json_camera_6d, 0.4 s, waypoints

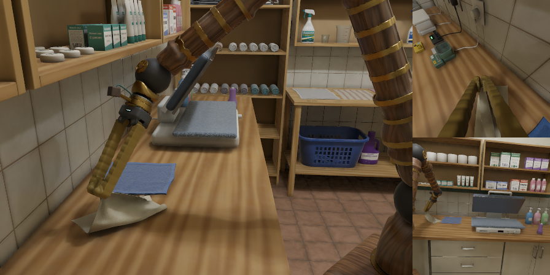R -257 123 850, -37 90 -25, -82 -19 54, 1. Camera 1415, 0 -95 -32
{"arm": {"position": [-0.257, 0.123, 0.850], "rotation": [-0.436, -0.404, -0.804, -0.822, -0.186, 0.539], "gripper": 0.001}}

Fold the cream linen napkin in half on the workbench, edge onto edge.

{"arm": {"position": [-0.296, 0.126, 0.871], "rotation": [-0.560, -0.445, -0.699, -0.676, -0.242, 0.696], "gripper": 0.000}}
